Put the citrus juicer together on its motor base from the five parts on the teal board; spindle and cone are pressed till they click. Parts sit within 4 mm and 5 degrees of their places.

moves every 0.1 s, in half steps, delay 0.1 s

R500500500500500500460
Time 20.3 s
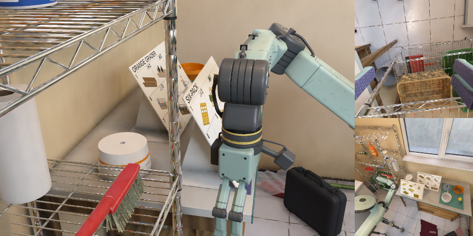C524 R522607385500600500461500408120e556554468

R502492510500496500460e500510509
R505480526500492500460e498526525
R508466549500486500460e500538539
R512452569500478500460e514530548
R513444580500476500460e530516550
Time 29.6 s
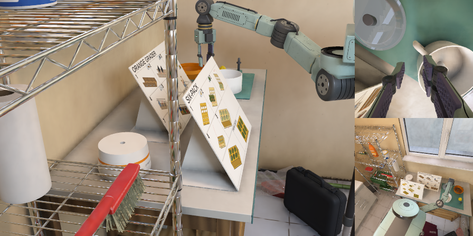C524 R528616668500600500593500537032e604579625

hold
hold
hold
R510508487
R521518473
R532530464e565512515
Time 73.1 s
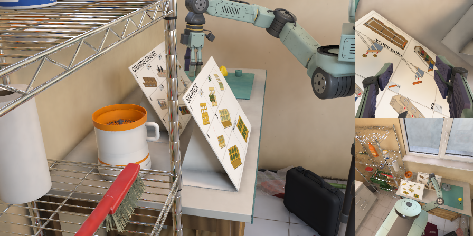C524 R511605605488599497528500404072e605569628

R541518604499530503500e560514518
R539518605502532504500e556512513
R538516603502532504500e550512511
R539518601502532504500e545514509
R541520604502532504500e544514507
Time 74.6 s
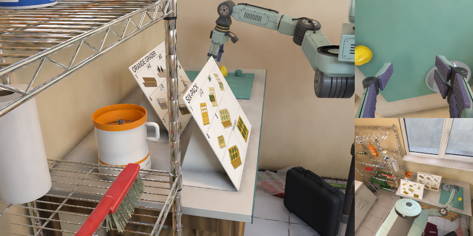C524 R543621691482598512442499418072e627581634

R538520603505532502500e469510503
R537518600503530503500e459508501
R534516592505528502500e448510501
R522514567504520500500
R510508539504512500500
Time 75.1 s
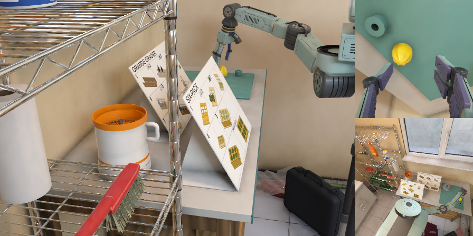C524 R553626717484597519422499437072e615584634

R504502518
R501500506
hold
R497500499500500500500
hold
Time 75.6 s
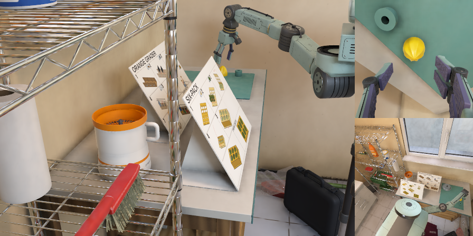C524 R554627720485597521420500440072e613585634

hold
R500520500
R500542500500500500494
R500558500
R500560500500500500492
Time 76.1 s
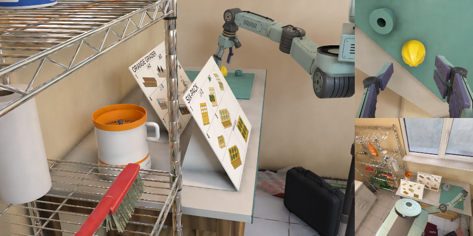C524 R554634720485597520420500440066e615589635

R500550500
R500534500
R500518500
R500504500e504494498
hold
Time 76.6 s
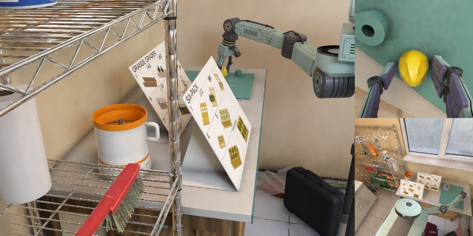C524 R554643720485597520420500440063e617592636

R500498500500500500460
R500500500500500500460
R500500500500500500460
R500500500500500500460
R500500500500500500460
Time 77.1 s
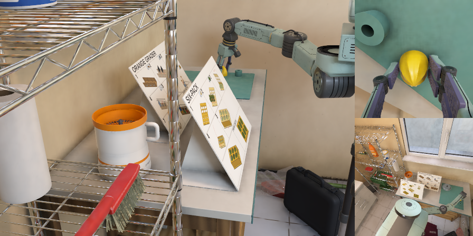C524 R554642720485597520420500440050e617592636

R500500500500500500490
R500500500500500500490
R500500500500500500490
hold
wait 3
R499480498
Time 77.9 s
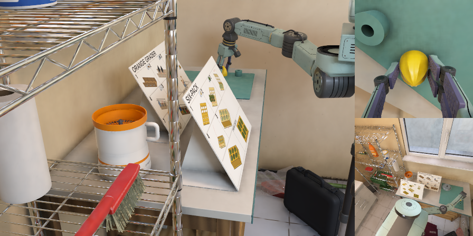C524 R554642720485597520420500440049e617592636

R497462493
R487456471500498500500
R477460447499496498500
R467464425497496499500e534474498
R460468408496494500500e533474496
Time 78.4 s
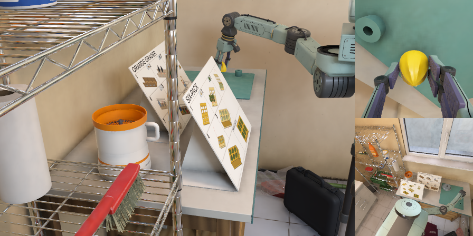C524 R550633712485597520421501438049e623586635

R460472402495494498500e525472493
R456472399495494498500
R457474401495492498500
R457474401495492498500e500480496
R457472401497492497500e493476494
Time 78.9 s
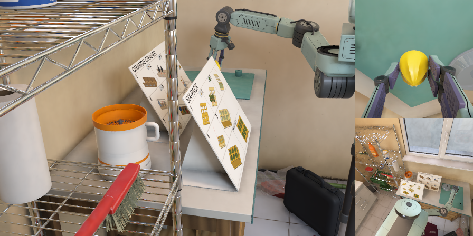C524 R539625685485597517425500434049e628580634

R457470401496492495500e483472492
R456472399494492496500e477474493
R457470401495492498500e475478493
R457470401495492498500e471478493
R455470402494492496500e463478490
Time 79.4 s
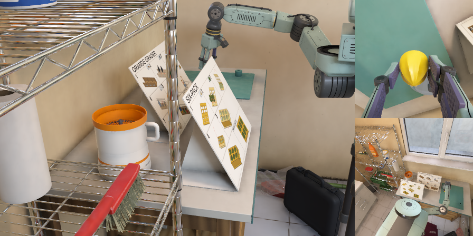C524 R528617658487598513430500429049e622573632

R456472404496492495500e458478490
R456472404497492497500e455476487
R456472404497492497500
R454472400497492497500
R454474404497492497500e444480481
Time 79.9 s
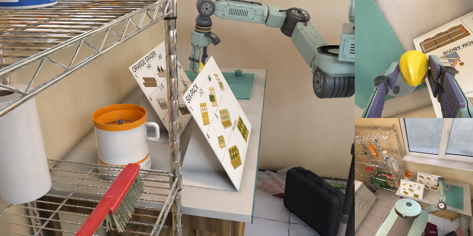C524 R516609632490599509436500424049e610567628

R453474403497492497500e442478477
R455474402497492497500e440480474
R455476402497492497500e436498478
R458478405497492499500e432510479
R457478401498492501500
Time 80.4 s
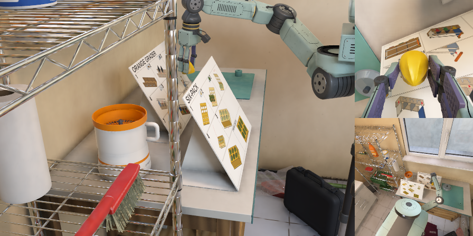C524 R504602605492599506441500419049e593564621

R458478398500492500500
R459478400500492500500e440482456
R458480398501492502500e442482453
R460482398501492502500e444484450
R462482399501492502500e446486447
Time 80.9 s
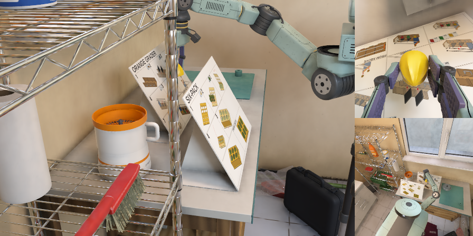C524 R493597577491599506448500415049e576561609

R463482396502490504500e447488443
R463484396502490506500
R462486397501492506500e440510441
R461488401501492506500e438514438
R460490402502492506500e447504429
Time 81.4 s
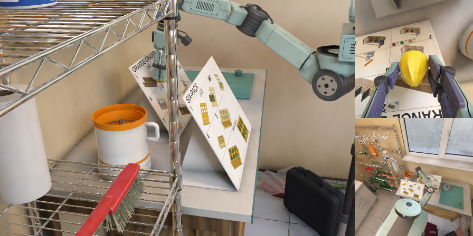C524 R483592549488599506455500411049e560561592

R456492399502492506500e453496418
R454494400503492507500e455498413
R449498402503492507500e460504408
R446504406501492508500e463508405
R441512406501492508500e467514399
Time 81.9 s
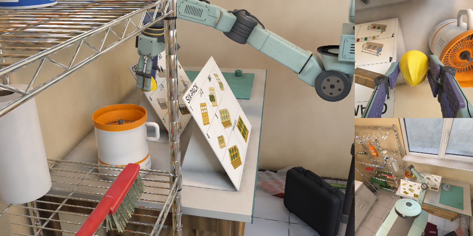C524 R471591522483598508461501408049e548561567

R440520408501492508500e470518395
R444530417503492507500e478524400
R451536428503492507500
R462534449501494508500
R477522473501496506500
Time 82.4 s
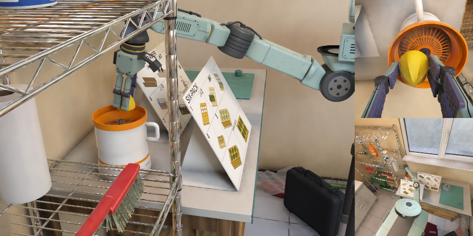C524 R457598499478597508468501405049e542568541

R489510490
hold
hold
hold
R501512502
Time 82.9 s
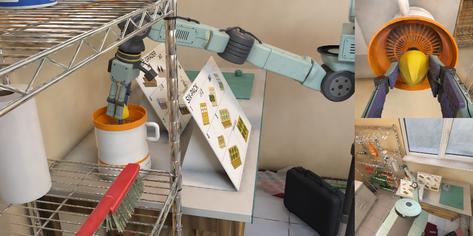C524 R455600497475597508469500405049e542569540

R501522502
R499526503
R499524503
R500522500
R500520500
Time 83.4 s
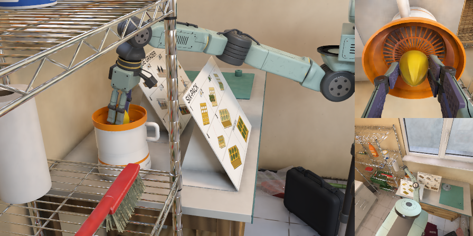C524 R455606497475597508469500405049e541571544

R500520500
R500520500
R500512500
hold
hold
R500506500500500500515
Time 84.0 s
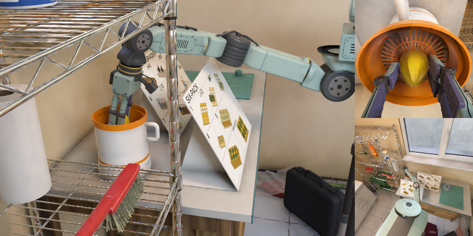C524 R455609497475597508469500405049e540572545

R500502500500500500512
hold
hold
hold
hold
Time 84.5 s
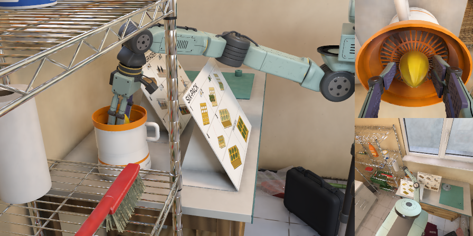C524 R455609497475597508469500405061e540573545

R498478501
R500456500e506476473
R502448499e510474472
R501450502500500500485e511478471
R503460507e508482488
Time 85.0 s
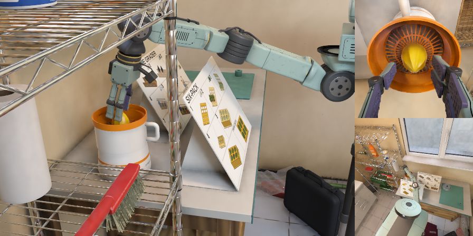C524 R455599498475597508469500405061e542568540

R511466519e508480518
R526476545501498502500
R539484570501496502500
R549494588501496502500
R551502593
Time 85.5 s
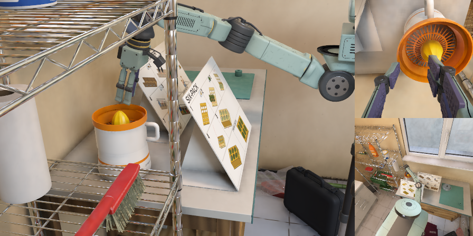C524 R463593511473596508471500404046e546563561

R551504598500498500500e533508621
R550502600500496500500
R546502600499496498500
R544502601498498496500
R542502602499498494500e550506579
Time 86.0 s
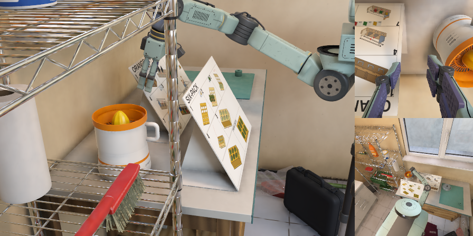C524 R476594538472596507474499404046e557565591

R538502603499498494500e553504571
R537502604499498494500e553508566
R537506606e555514566
R536506602500498496500e554514559
R536506602e554518555
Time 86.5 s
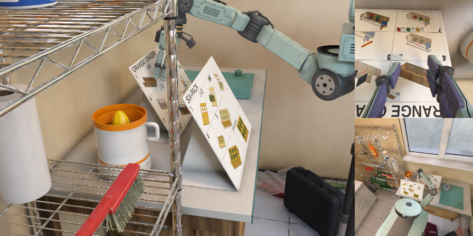C524 R486595566475597506476500403046e571568610

R536508602e557516551
R537510604499498498500e564506546
R537510600e563504540
R537510600e557512536
R537512600e556518534
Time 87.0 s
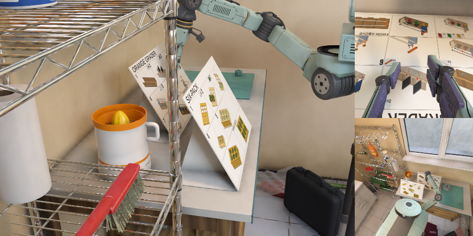C524 R495597594476597505477500403046e588571622

R537512600e557516530
R537512600502498499500e556522528
R539512601503498501500e555522526
R541512600e555520522
R541510600501500502500e554518518
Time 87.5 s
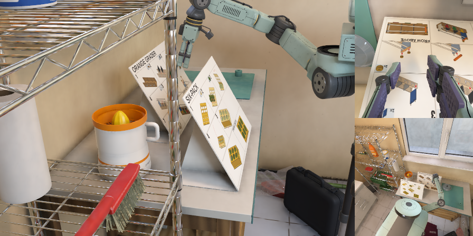C524 R506600622475597506478500402046e603577630

R539512599e546520515
R536516602501500502500e541520513
R529522601501502502500e531520511
R516526598501502502500e518522507
R499536594502504504500e498522505
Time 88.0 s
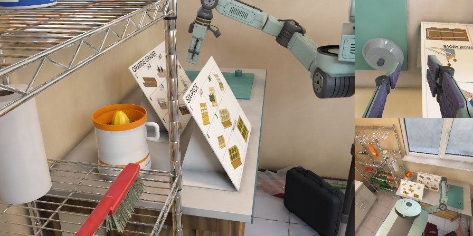C524 R514605649473596505478499402046e612582633

R481548587503506503500e481522502
R463556580503508503500e464524498
R450558570502508504500e447528495
R443562564502508504500e439534490
R448556555503508503500
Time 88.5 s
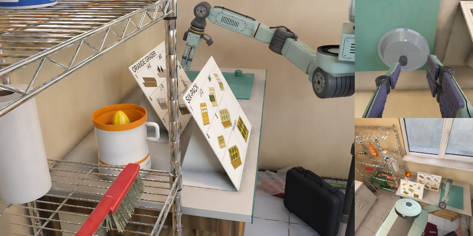C524 R504620670471595507472499404046e601590632

R460540539
R475522524503504503500
R487510510
hold
hold
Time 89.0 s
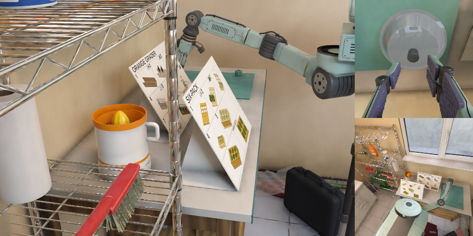C524 R498626676470595510469500405046e594592630

hold
R501518502500500500495
R499538503500500500489
R498540501
R499530498
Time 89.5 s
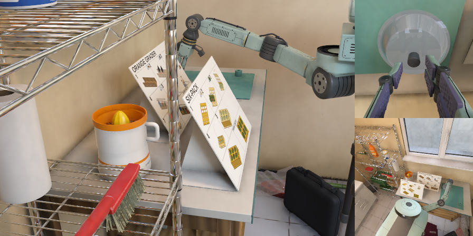C524 R498632677470595510469500405035e595596631

R500514500
hold
hold
R500500500500500500465
hold
hold
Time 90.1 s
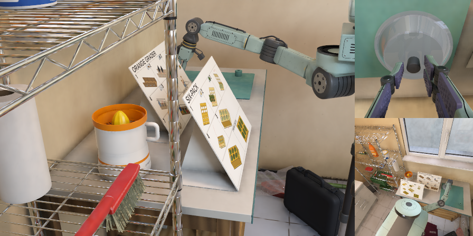C524 R498634677470595510469500405032e595597631

hold
hold
hold
hold
hold
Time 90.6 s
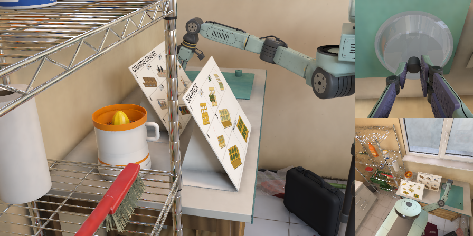C524 R498634677470595510469500405022e595597631

hold
hold
R502478499
R507454497499500498500
R523434488498498496500e513460499
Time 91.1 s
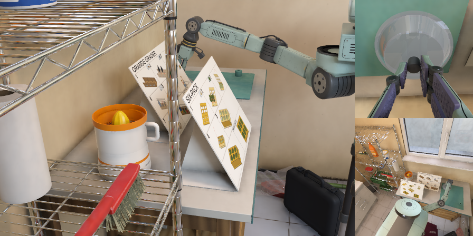C524 R499630676470595510469500405022e595595631

R542424477498496496500
R559426470498496494500
R568430462497494493500
R571436452497494493500
R571436443497494493500e557466506
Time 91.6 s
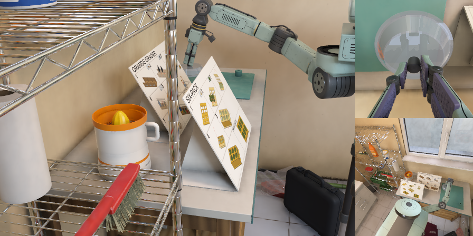C524 R514611667474596508473500404022e608586633

R563440433497492493500e551466502
R553442422497492493500e544456496
R533450411497492493500e533450490
R517456403498492494500e519458489
R498464396498492496500e500470491
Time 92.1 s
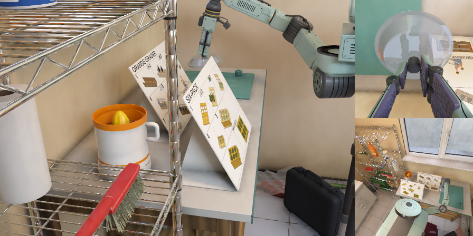C524 R526596646479598505480501402022e619575632

R484470398497492499500e485478491
R473476398498492501500e474482491
R469482398499492503500e470484491
R463484394499492503500e462482488
R462486397499494503500e457482486
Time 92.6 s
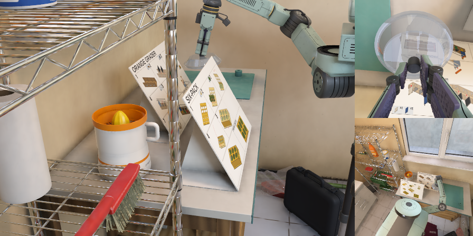C524 R519590618478598504487501401022e613569629

R461488399500494504500e454482485
R458488398500494504500
R458488398500494504500
R460490402498494505500
R461488399499492507500
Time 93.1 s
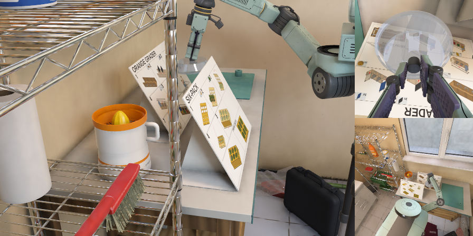C524 R508587591475597502492500400022e598565624

R462486399500492504500
R463484400500494504500
R463484400500494504500e445476459
R464486402500494504500e442478453
R464484398500494504500e435488450
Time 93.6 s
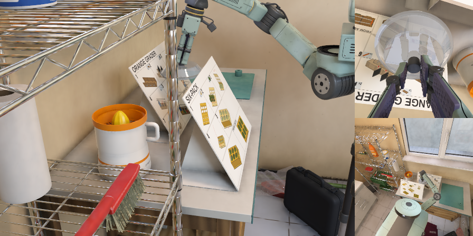C524 R498583563471596501498500400022e582560613

R465484400499494503500e433494446
R463484400499494503500e426506441
R461486399499492503500e428508435
R455490402501492502500e438496427
R450494404501494502500e443490420
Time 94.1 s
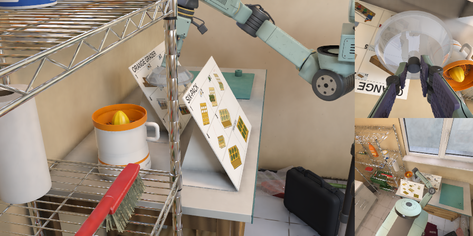C524 R488579536470595499504500400022e563559595

R444496407499494503500e446494417
R436504412499494503500e449500413
R427508418499496503500e453506407
R423514424499496503500e456510404
R423516429499496503500e463514400
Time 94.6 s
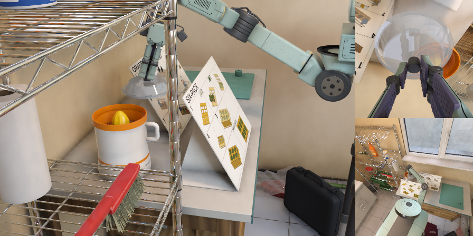C524 R470580512470595497509500400022e549560569

R426520434500496504500e466516397
R432520440502496504500e476518395
R449516457e487512416
R469510474501498502500e497510447
R485504491e499504477
